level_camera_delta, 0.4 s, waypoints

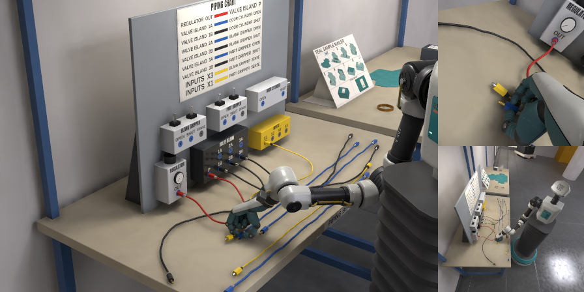R 59 964 1519, -11 97 -20, -87 0 50, 2, tips 18 34 106, 18 59 107, 6 44 68, -10 41 61, -22 40 55. Base. Camera 963, 0 40 92, 100 1 0

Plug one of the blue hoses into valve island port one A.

R513499492501495500498t500503499i500497499m500500500r500500500l500500500 B500500500
